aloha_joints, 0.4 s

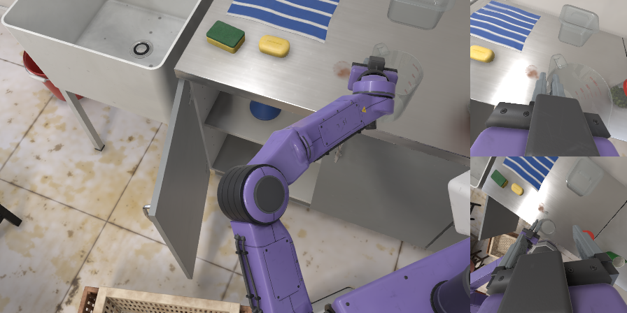R joints 158 14 36 40 98 130 144, 534 -260 1322, 39 0 -92, 0 -100 0, 94. L joints 126 1 67 87 -96 -42 82, 571 -186 1017, 67 -50 -54, -60 -80 -1, 13. Torso joints 628. Camera 43 327 1877, 45 -14 -88, -38 -92 -5
[2.204, 0.016, 1.165, 1.519, -1.672, -0.737, 1.429, 0.14, 2.757, 0.250, 0.635, 0.693, 1.713, 2.266, 2.507, 1.00, 0.628]

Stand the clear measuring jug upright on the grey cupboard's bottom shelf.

[2.261, 0.370, 1.185, 1.829, -1.629, -0.651, 1.199, 0.01, 2.757, 0.250, 0.635, 0.693, 1.713, 2.266, 2.506, 1.00, 0.628]
